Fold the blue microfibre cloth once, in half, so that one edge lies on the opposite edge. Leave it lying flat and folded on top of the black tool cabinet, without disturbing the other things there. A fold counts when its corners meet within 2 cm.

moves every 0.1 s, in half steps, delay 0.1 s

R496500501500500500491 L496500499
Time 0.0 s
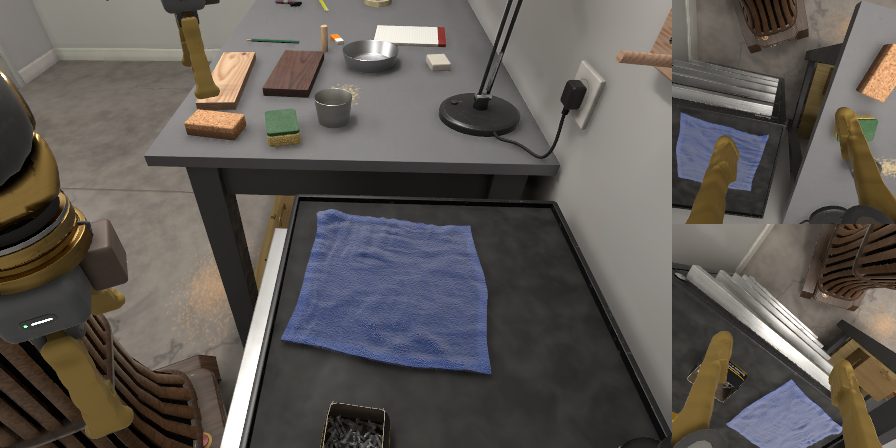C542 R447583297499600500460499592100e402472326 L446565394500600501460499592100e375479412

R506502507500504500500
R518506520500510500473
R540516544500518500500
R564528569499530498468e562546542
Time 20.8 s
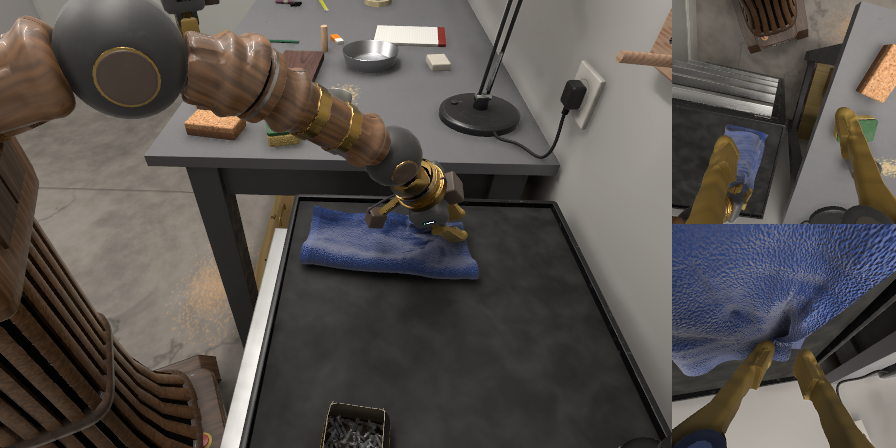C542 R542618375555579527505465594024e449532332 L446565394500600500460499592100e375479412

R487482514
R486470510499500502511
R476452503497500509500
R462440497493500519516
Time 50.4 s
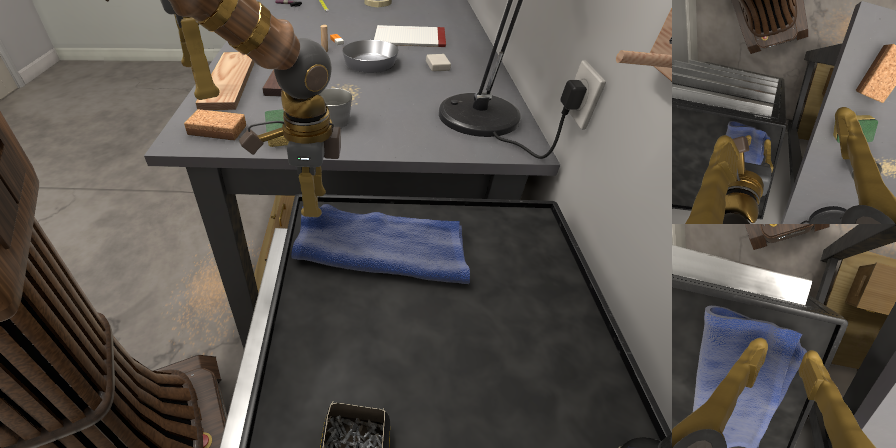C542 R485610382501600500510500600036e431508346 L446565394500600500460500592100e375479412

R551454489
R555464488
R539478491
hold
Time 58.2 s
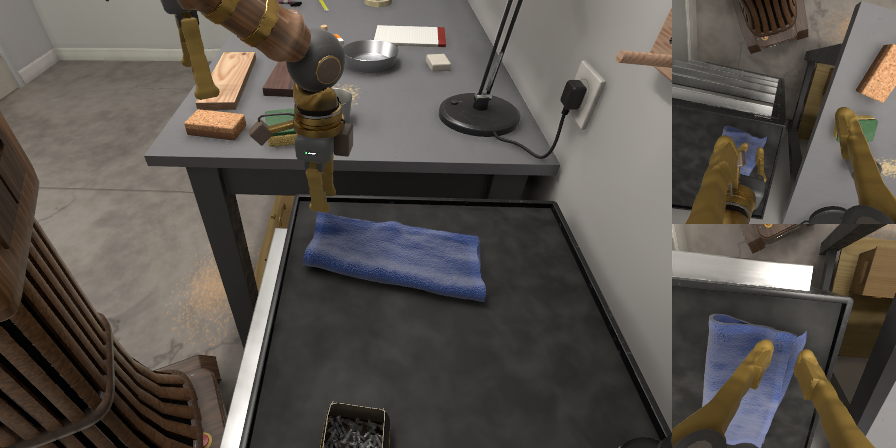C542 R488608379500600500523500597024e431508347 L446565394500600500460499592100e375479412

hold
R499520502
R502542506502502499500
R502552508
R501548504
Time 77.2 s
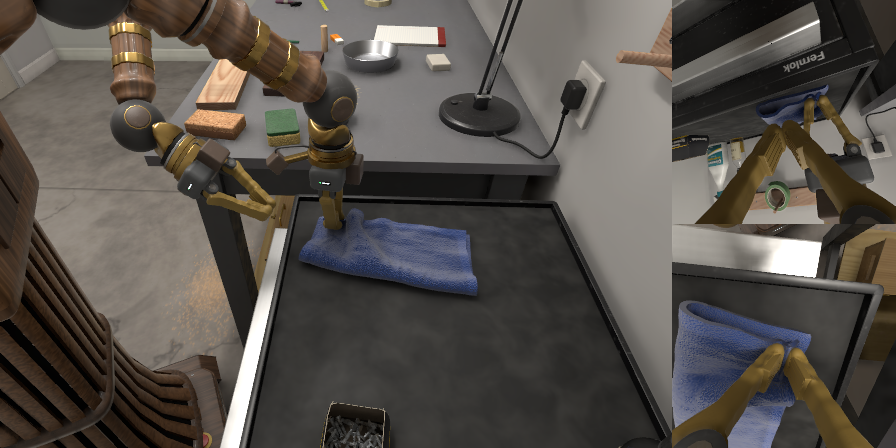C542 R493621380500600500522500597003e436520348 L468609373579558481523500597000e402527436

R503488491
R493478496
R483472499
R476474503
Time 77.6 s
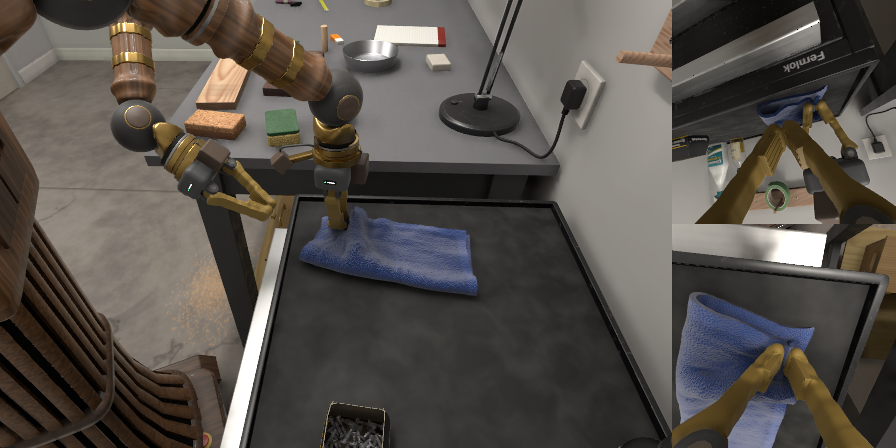C542 R494619379501600500522500597003e436518347 L468609373579558481523500597000e402527436

R472480504
R478488502
hold
hold
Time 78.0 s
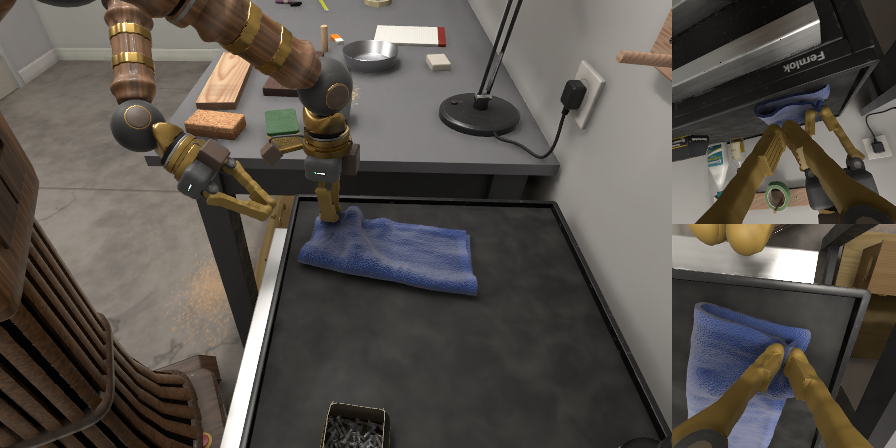C542 R491617380501600500522500597003e434515348 L468609373579558481523500597000e402527436

hold
R493498504502500501510
R492498509502500501519
R494498514
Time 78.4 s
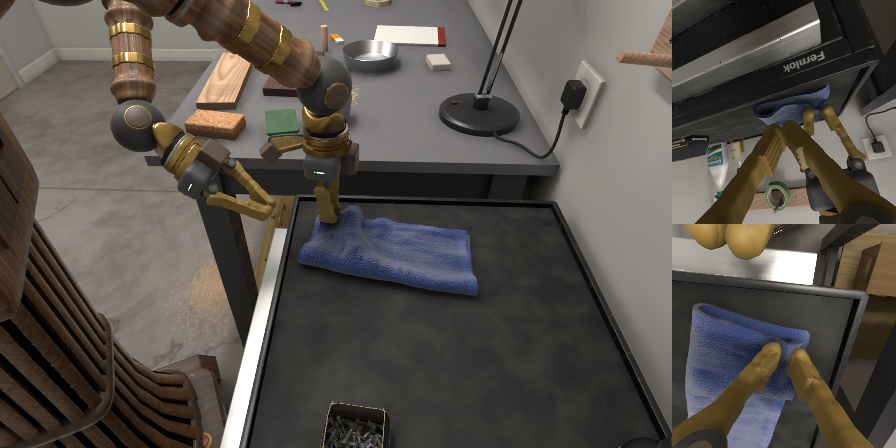C542 R490617381500600500522500597022e434515348 L468609373579558481523500597000e402527436

R496496516500502500508
R496492516
R497486511500500500500
R497474505
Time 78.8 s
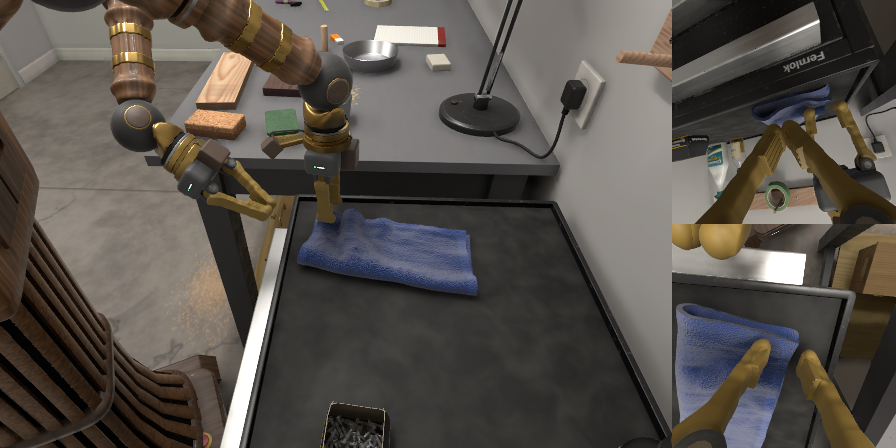C542 R491616384500600500523500597030e434517349 L468609373579558481523500597000e402527436

R498462499
R496454493
R494454487500500500503
R495466489500500500503
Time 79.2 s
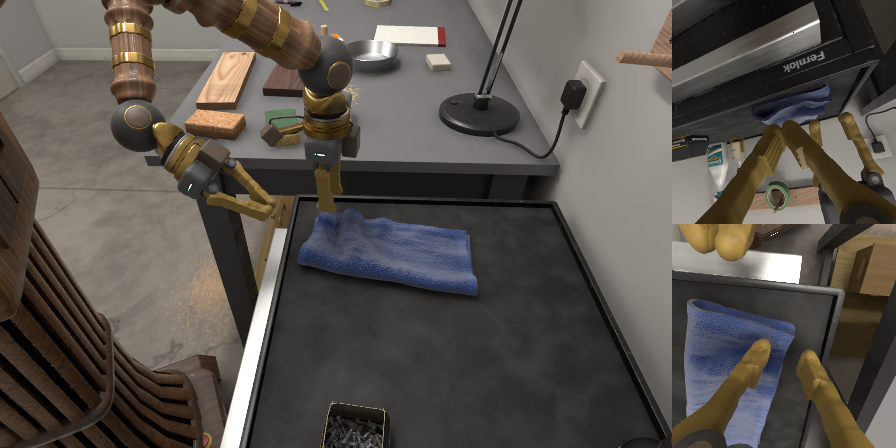C542 R491610383500600500523500597033e432512348 L468609373579558481523500597000e402527436

hold
hold
hold
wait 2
R505496494503500495497
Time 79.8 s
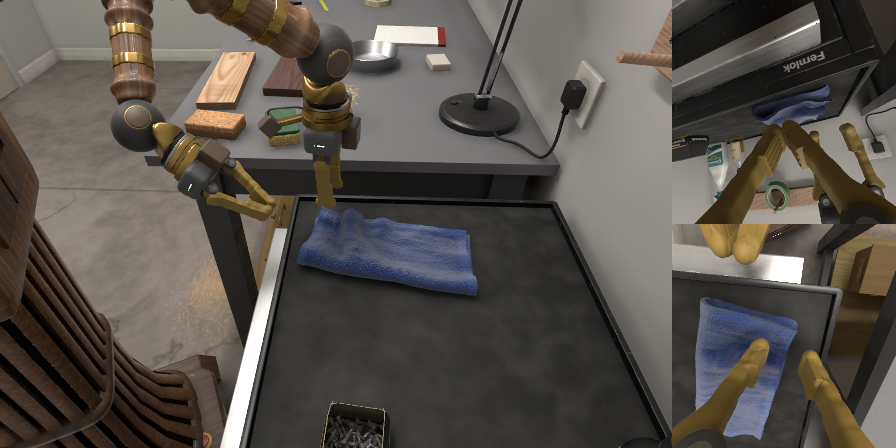C542 R491608383500600500523500597033e432511347 L468609373579558481523500597000e402527436

R521494492503498491491
R546490486509498481500
R570490481510496472493
R589492476514494464500
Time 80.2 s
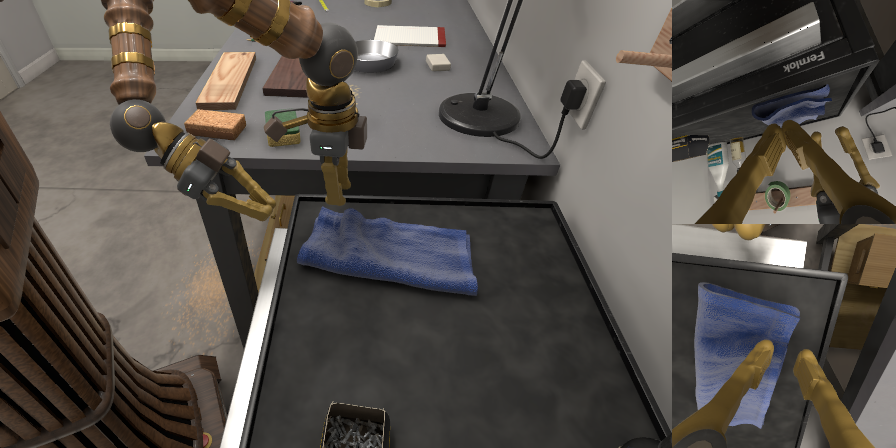C542 R498607381508600504521495598017e433510346 L468609373579558481523500597000e402527436

R599494475515492460493
R602500472515494458500
R604504471515494458497
R602510472517494458500
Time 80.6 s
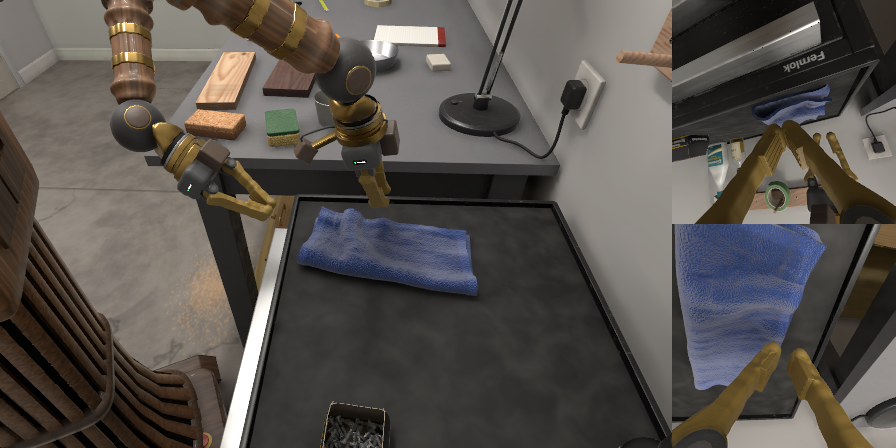C542 R515607377530595512515482597003e437512341 L468609373579558481523500597000e402527436

R602514472516492456495
R598522471517492458500
R592528473515494458500
R579532477514494463500
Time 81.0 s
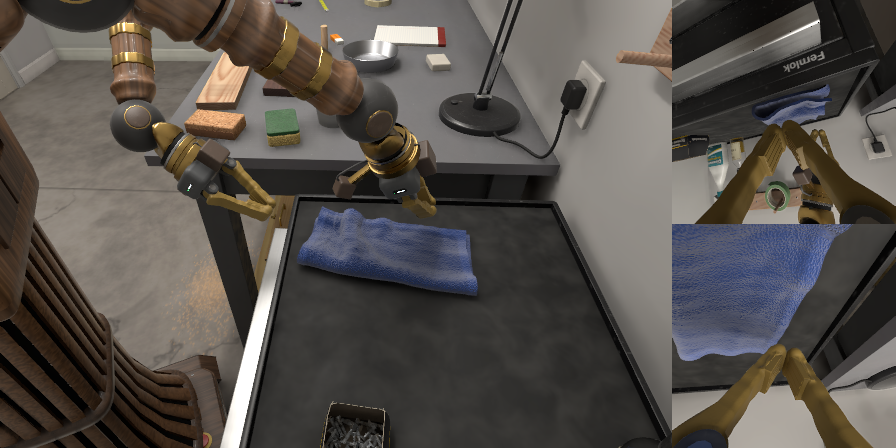C542 R533610373551583522505471596000e444519334 L468609373579558481523500597000e402527436

R561534480511496467500
R539528484510496476500
R522522489506498484500
R508522493503500491500
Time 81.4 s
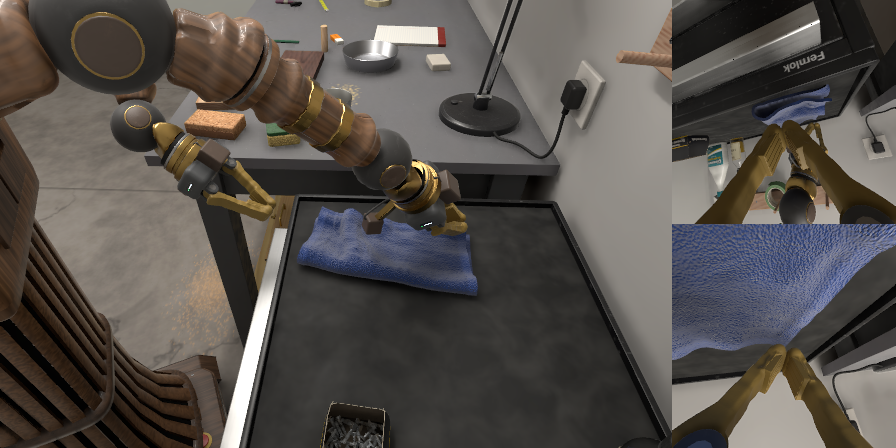C542 R542616371562573528498466594000e449527330 L468609373579558481523500597000e402527436

R503524495
R499522496
R500514494
R506504492
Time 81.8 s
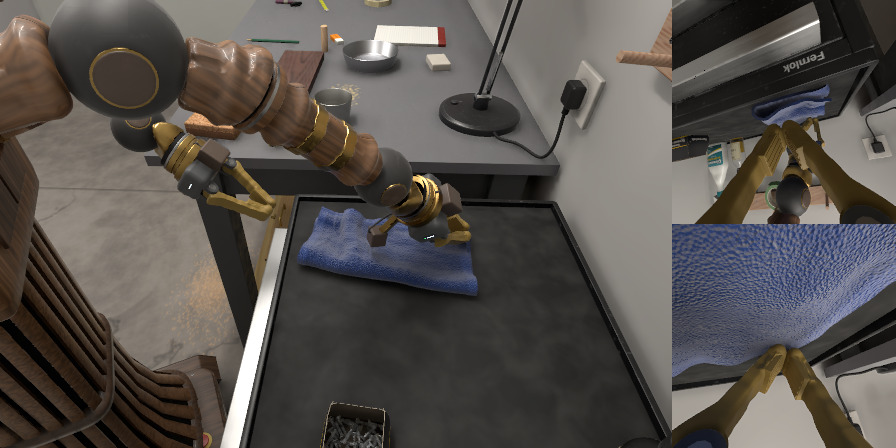C542 R543620371563572528498465594000e450532330 L468609373579558481523500597000e402527436

R509500489
R511500488
R509502487
R503498489500500500500
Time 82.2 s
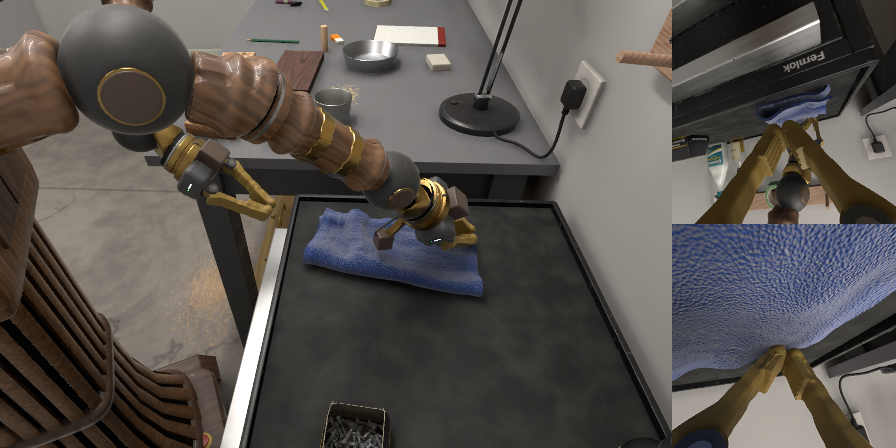C542 R546620370563572528498465594000e451535328 L468609373579558481523500597000e402527436

R497490490
R492476494
R487462498
R471448502
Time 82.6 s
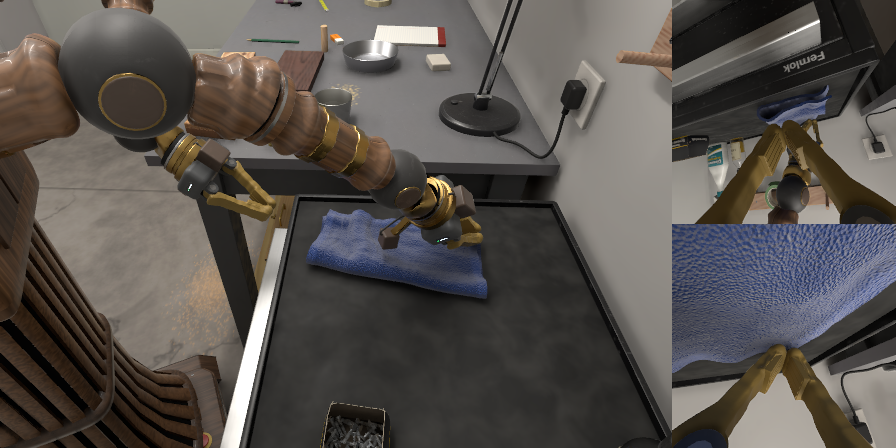C542 R547617369563572528497465594000e451533328 L468609373579558481523500597000e402527436

R460444506
R463456503
hold
R489490497
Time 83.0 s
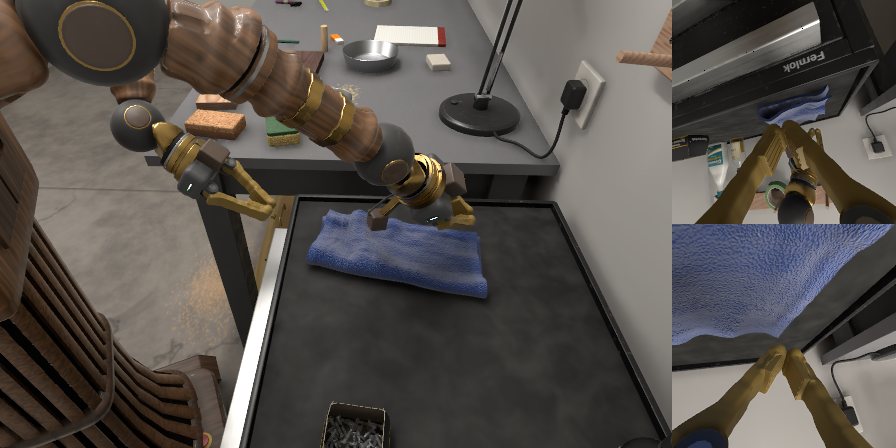C542 R542610370563572528497465594000e448524329 L468609373579558481523500597000e402527436

hold
hold
hold
hold
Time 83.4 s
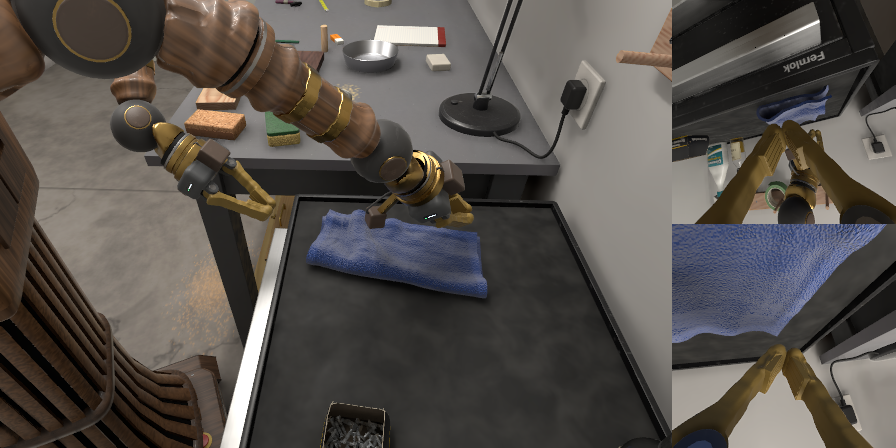C542 R542609370563572528498465594000e448522329 L468609373579558481523500597000e402527436

R489496497499500502500
R479494500497502509510
R461488503493504519508
R443486506490504528510
R431484508487506535500
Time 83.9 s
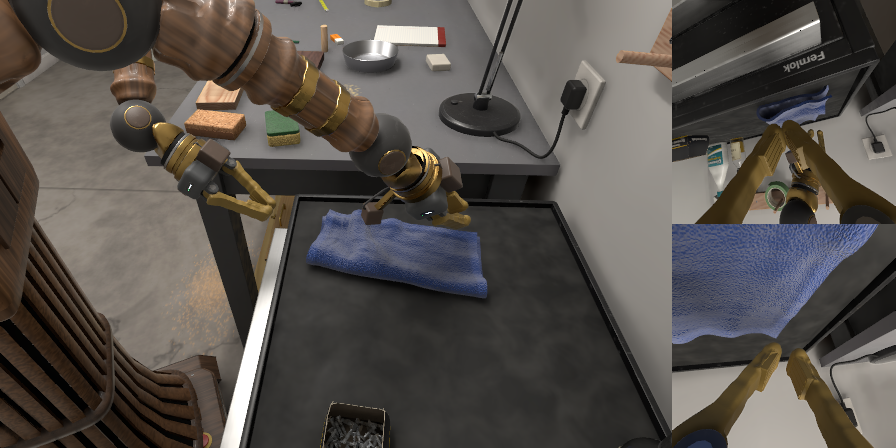C542 R539609371559577526501467595007e446519332 L468609373579558481523500597000e402527436

R423484508486506537506
R419488507485508540500
R416494506485508540506
R417500508485508542500
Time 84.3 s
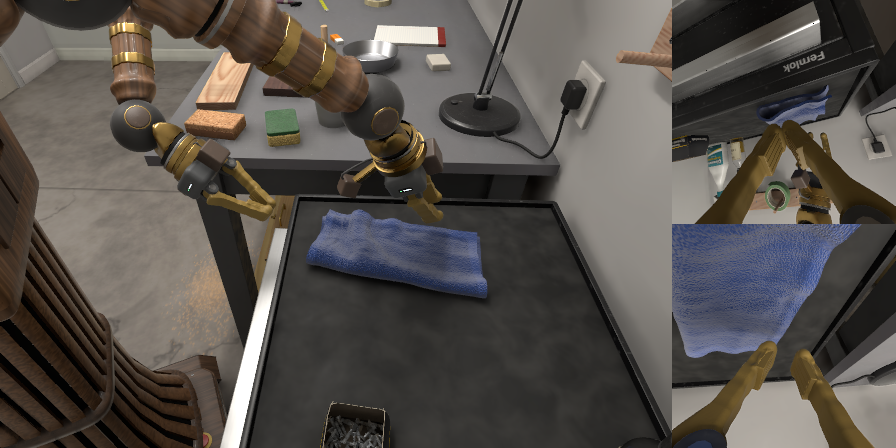C542 R527607373541589517510476597021e441514337 L468609373579558481523500597000e402527436

R417506508485506542500
R421514507485506542500
R425522506485506540500
R437530504485506536500
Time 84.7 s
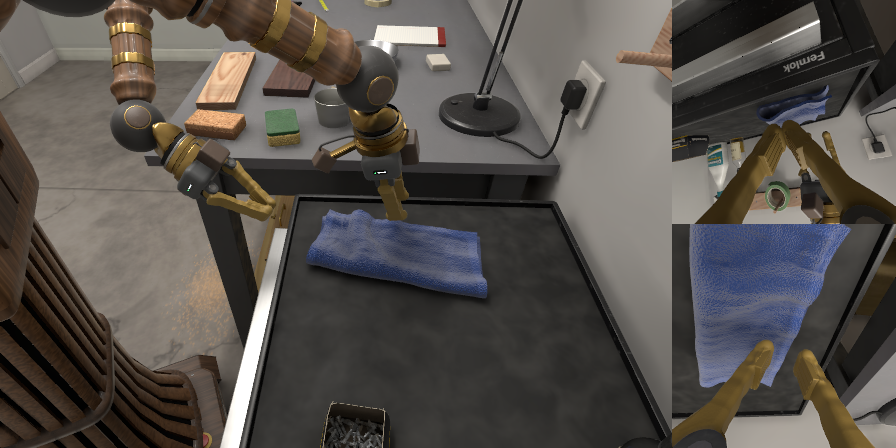C542 R514608374519598508518488598024e440516340 L468609373579558481523500597000e402527436

R448534499488504531503
R461532495490504524500
R471526492494502516500
R477528494497502509500
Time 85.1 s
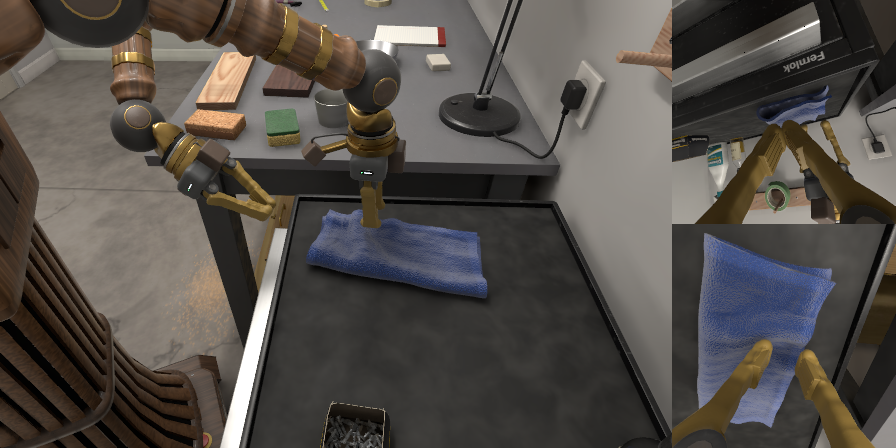C542 R507614375503600501522499597027e441524342 L468609373579558481523500597000e402527436

R480532496
R478534496
R478528496
R478522496
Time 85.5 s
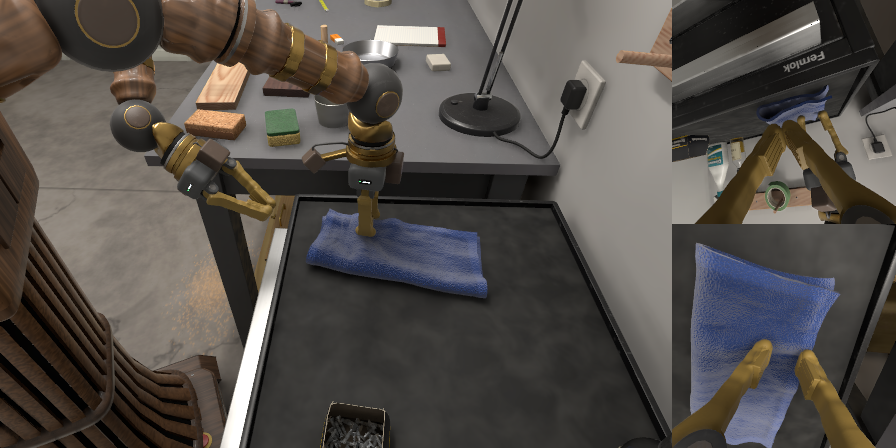C542 R506619375500600500523500597027e442527343 L468609373579558481523500597000e402527436

R479516498
R483510499
hold
R488494495
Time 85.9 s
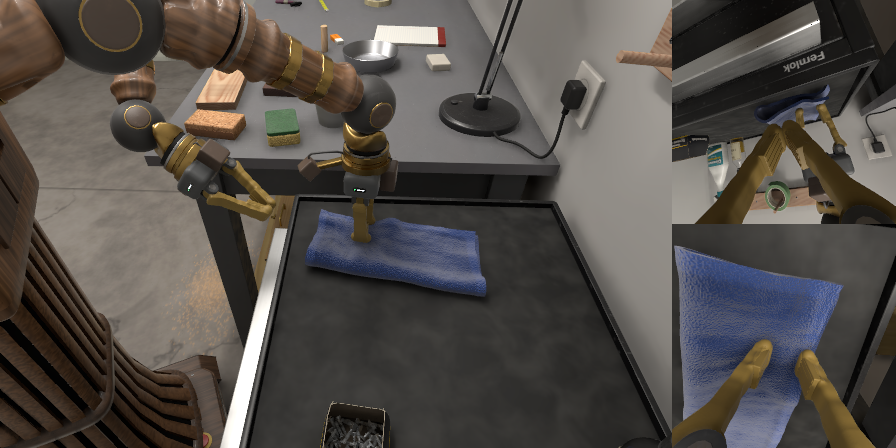C542 R504621376500600500523500597026e442528343 L468609373579558481523500597000e402527436

R488482495
R479462500502500499500
R468446505
R452438514
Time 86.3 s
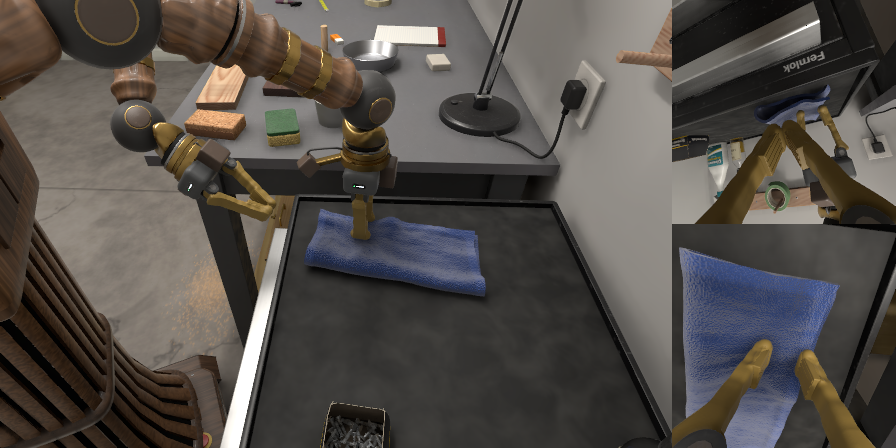C542 R503618376500600500523500597027e440523344 L468609373579558481523500597000e402527436

R446442520
R457460517
R473478508
hold
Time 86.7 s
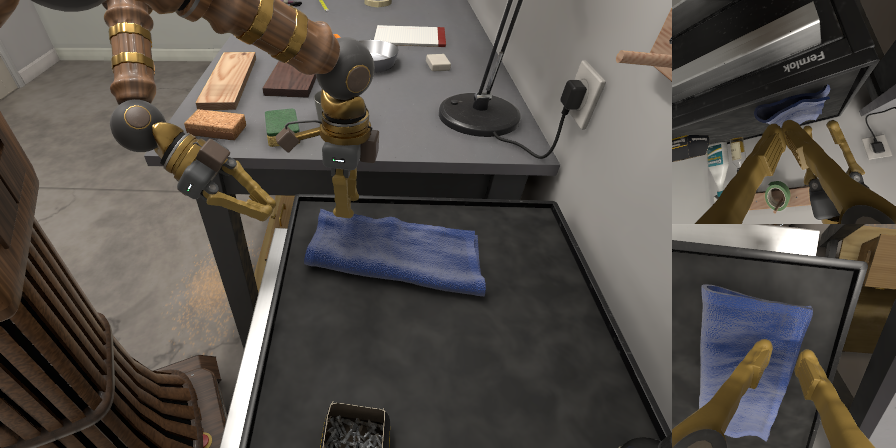C542 R496609380501600500523499597027e435514346 L468609373579558481523500597000e402527436

hold
hold
hold
R483506505500500500486
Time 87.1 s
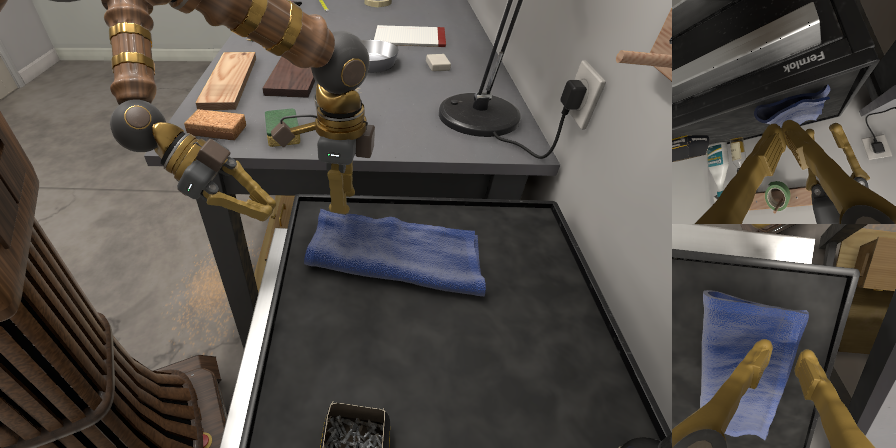C542 R496609380500600500523500597027e435514346 L468609373579558481523500597000e402527436

R471516515500500500473
R463526522
R463532522e517554514
R469534515e522558510
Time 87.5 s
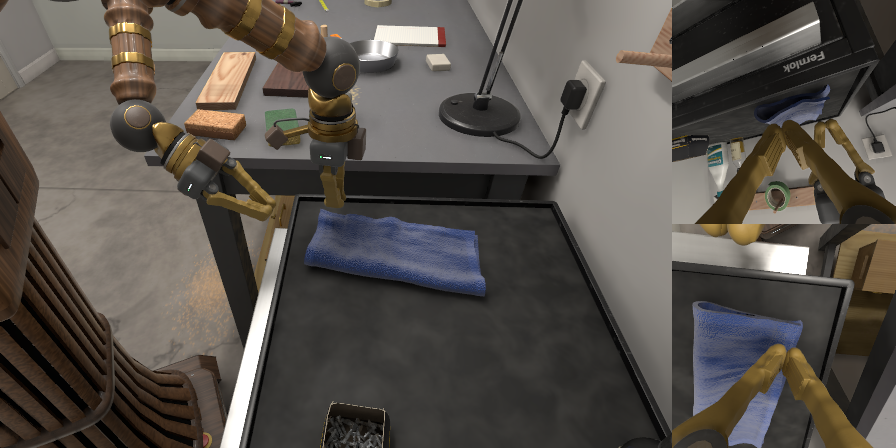C542 R492613383500600500523500597000e433515348 L468609373579558481523500597000e402527436

R479534508500500500500e526560503
R486530502
R491528498
R494522493
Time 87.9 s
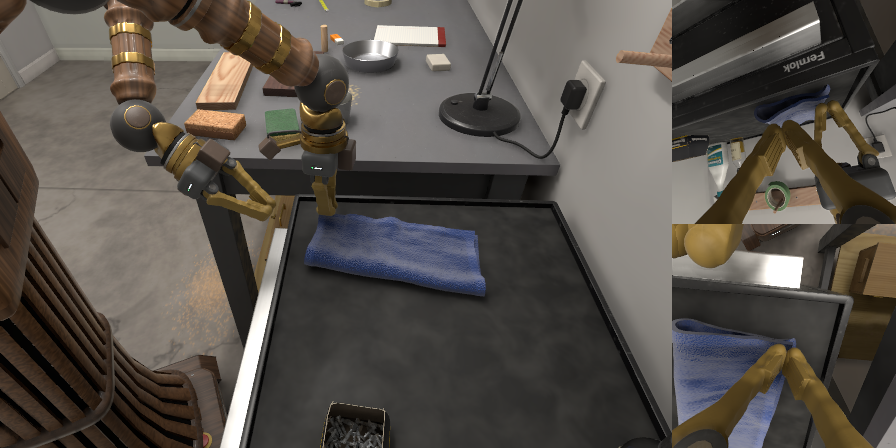C542 R489619384500600500523500597000e434517348 L468609373579558481523500597000e403527436

R493518492
R493512490
R493508492
R493504492
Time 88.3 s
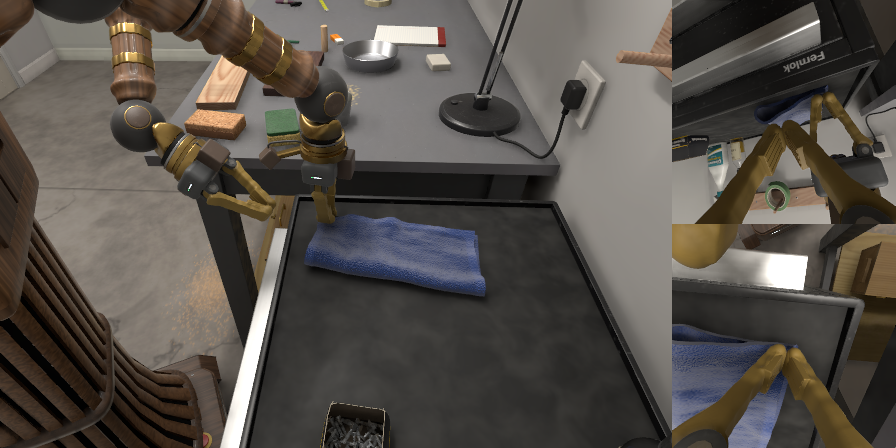C542 R489621383500600500523500597000e435519348 L468609373579558481523500597000e403527436

hold
R494494495
R497484497
R499468496
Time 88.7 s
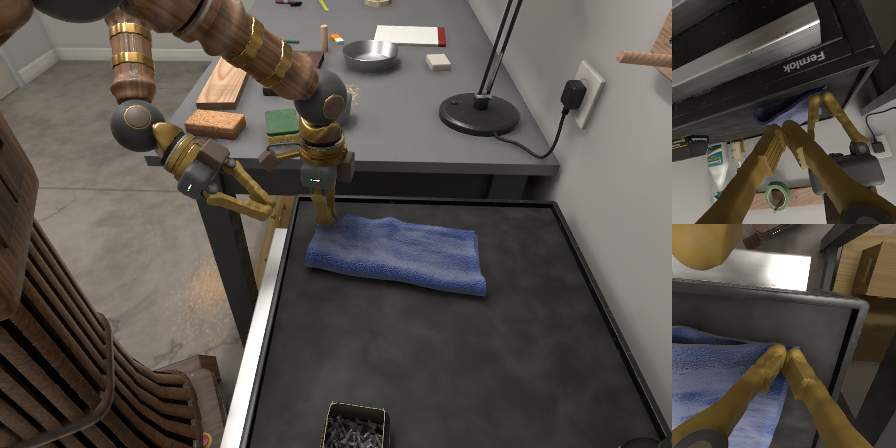C542 R489621383500600500523500597000e435518348 L468609373579558481523500597000e403527436

R500452494
R507440489
R513434488
R511452488
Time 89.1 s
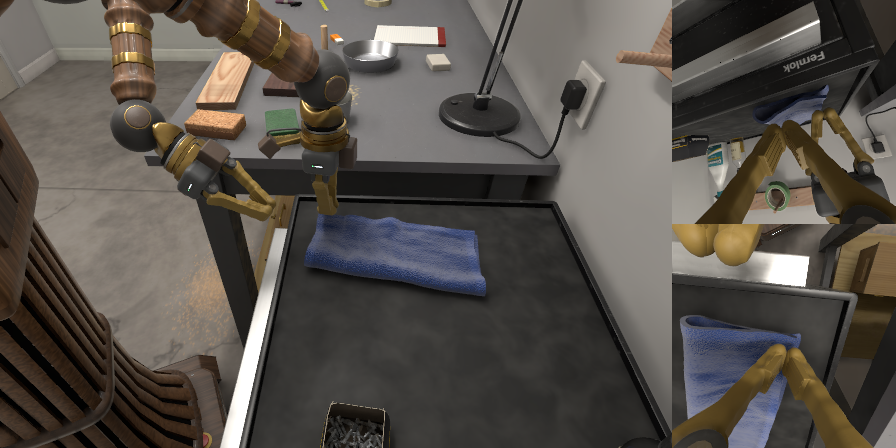C542 R491613382500600500523500597000e434513346 L468609373579558481523500597000e403527436

hold
hold
hold
hold
R493492475 L493498504499500498500
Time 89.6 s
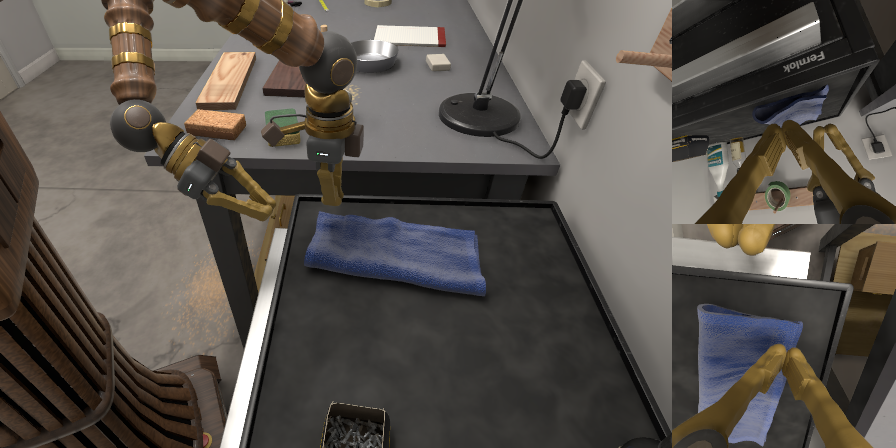C542 R492610381500600500523500597000e434512345 L468609373579558481523500597000e403527436

R487490450 L486498510
R482490424 L483498513
R475496409 L481498514e494504516
R475506409 L483500513e496506514
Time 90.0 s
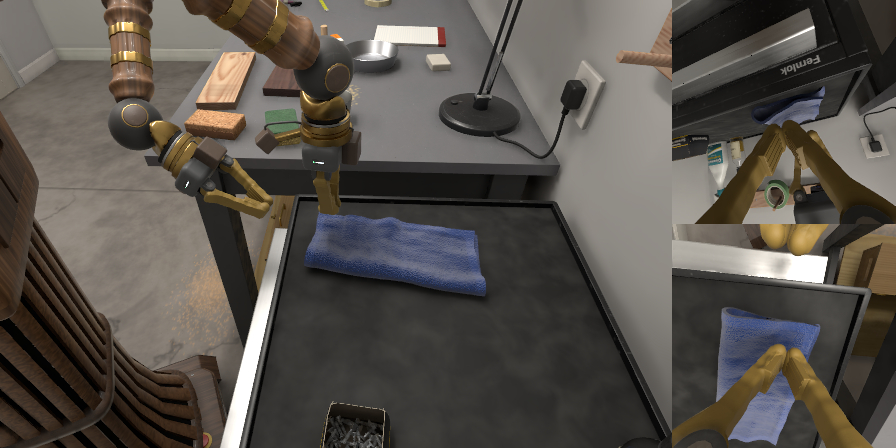C542 R490609371500600500523500597000e434505340 L466608375580557481523500597000e402527438

R478514417 L483502513
R482524439 L483502513e493520527
R487528462 L483502513e491526534
R492530486 L486500510
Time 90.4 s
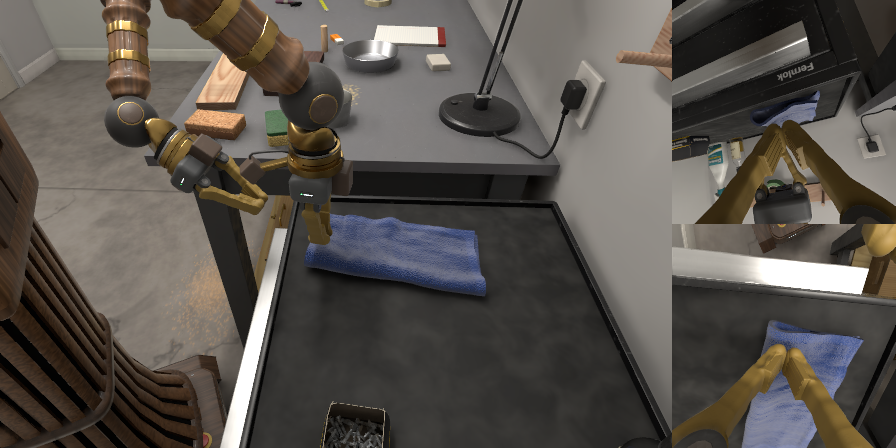C542 R487612360500600500523500597000e435502335 L464609378580557481523500597000e400528442

R496530501
R500528513
R501526518
R502524520
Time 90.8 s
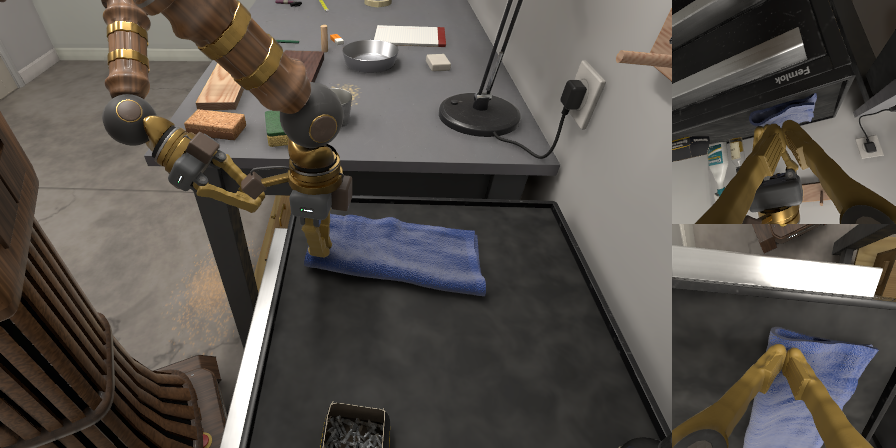C542 R488617361500600500523500597000e437506336 L463609378580557481523500597000e400529443

R499522517
R497520511
R498516507
hold
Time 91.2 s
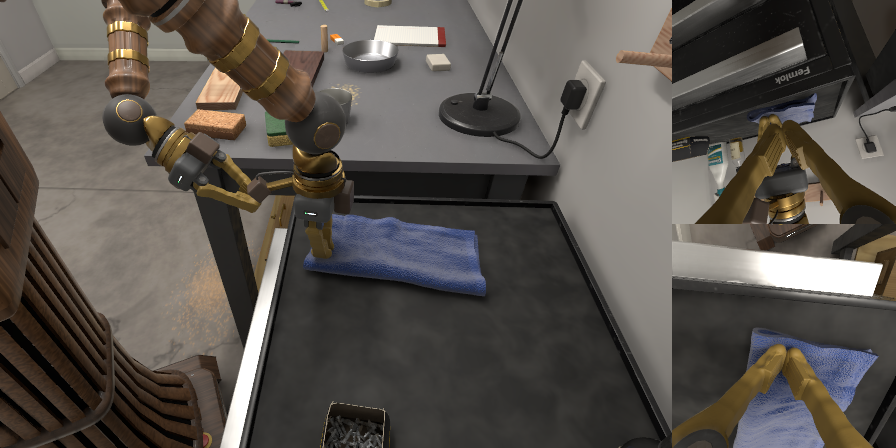C542 R488621363500600500523500597000e438509338 L463609378580557481523500597000e400529443

hold
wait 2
R496500495
R496502493
R497502490
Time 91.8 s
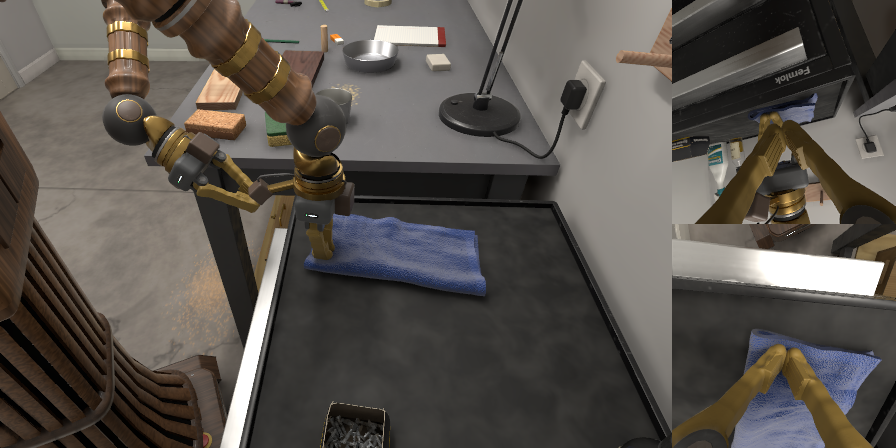C542 R488622363500600500523500597000e438510338 L463609378580557481523500597000e400529443

R498498492
R496484495501498502500
R498468499500492500512
R497452505502482499500
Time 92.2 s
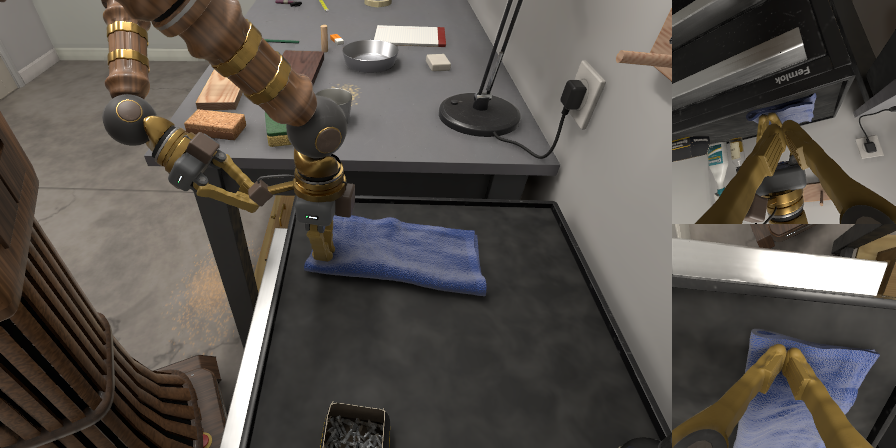C542 R489620363500600500522500598000e438509337 L463609378580557481523500597000e400529443

R500442513502470499528
R500446527500460500500
R503456539500454500516
R502474549500452500500
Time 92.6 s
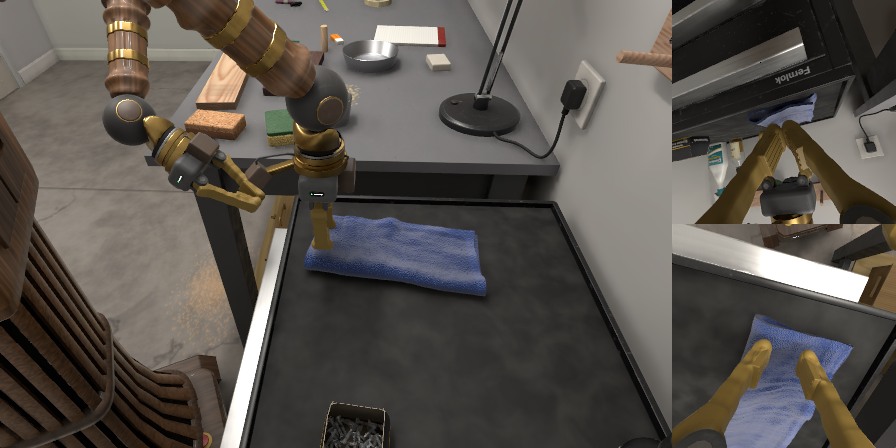C542 R489612366500600500501500600038e436505336 L463609378580557481523500597000e400529443

R503488551500452500516
R500502544500456500500
R499510534500458500500
R499512523502466499500
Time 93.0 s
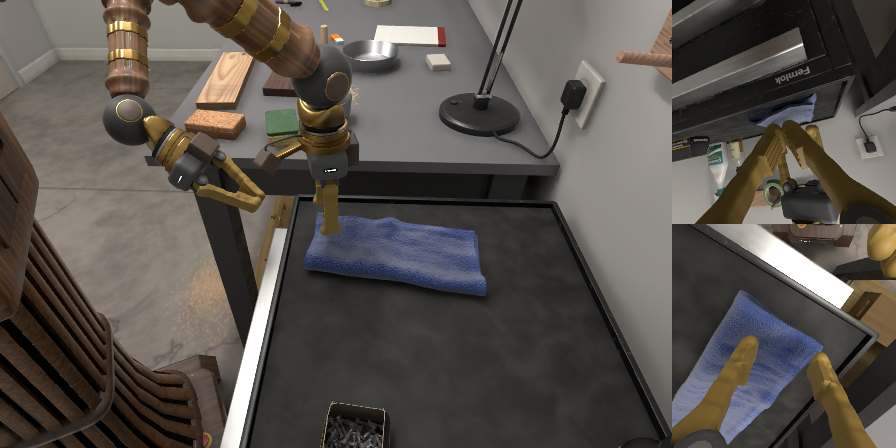C542 R490611374500600500475500597054e437508338 L463609378580557481523500597000e400529443

R498512513502474499500
R497506505502484499500
hold
hold
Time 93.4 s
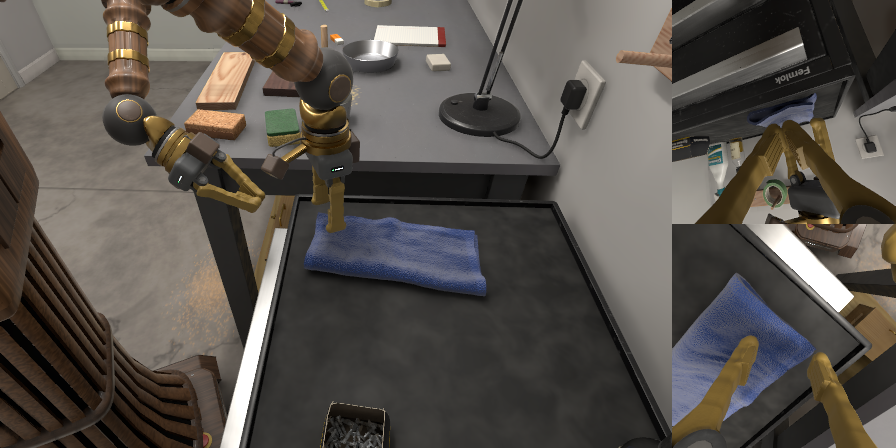C542 R490613376500600501463499593054e438510338 L463609378580557481523500597000e400529443

hold
R490512501499500498500
R486524502
R486534502498500499500
R492534500
